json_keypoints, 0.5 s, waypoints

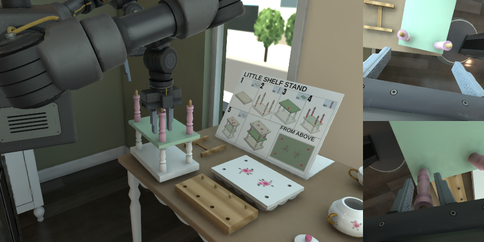R 385 2 184, 0 0 -100, 100 10 0, 38. L 398 227 289, 6 -34 -94, -98 -17 0, 110. Base. Camera 110 -825 567, 35 86 -38, 93 -38 1
{"right": {"points": [384.3, 2.0, 304.4, 356.0, -1.2, 184.3, 413.4, 4.3, 184.5]}, "left": {"points": [391.1, 268.1, 401.7, 333.7, 215.7, 289.4, 461.8, 238.3, 288.8]}, "base": [0.0, 0.0, 0.000]}

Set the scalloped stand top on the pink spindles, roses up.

{"right": {"points": [386.0, -2.9, 352.4, 358.1, -6.0, 232.2, 415.5, -0.5, 232.5]}, "left": {"points": [442.9, 242.2, 381.9, 385.5, 191.5, 268.9, 513.5, 214.0, 268.6]}}
